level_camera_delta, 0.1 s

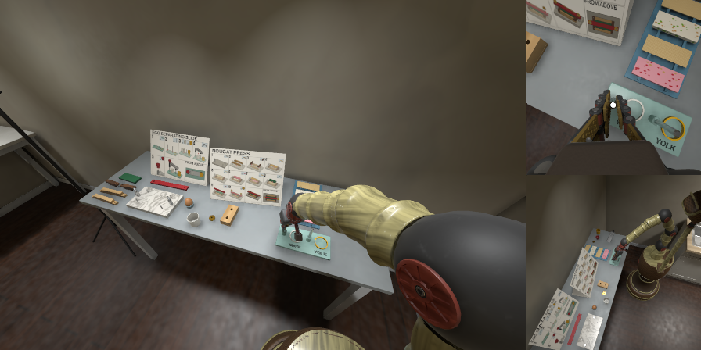R 106 705 443, -7 94 35, 98 0 18, 11. Camera 806, 0 67 74, 100 0 0

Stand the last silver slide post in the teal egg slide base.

R500506500500500500489
